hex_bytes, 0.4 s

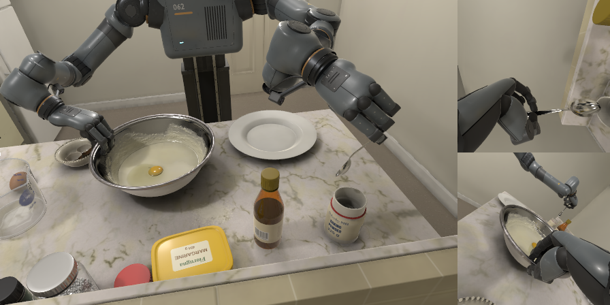R -361 433 613, 21 98 -4, 96 -21 -19, 6, tips 17 40 123, 25 62 124, 6 64 124, -14 66 120. L 232 268 375, 75 62 -23, 5 30 95, 0, tips 17 -34 108, 24 -51 109, 6 -45 66, -13 -41 59. Camera 519, -3 61 79, 100 6 0

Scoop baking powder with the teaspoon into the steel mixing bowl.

800800800800800800FFF8008008008008008008008008008008008008547868D492760F89AFFF800800800800800800800800800800800800
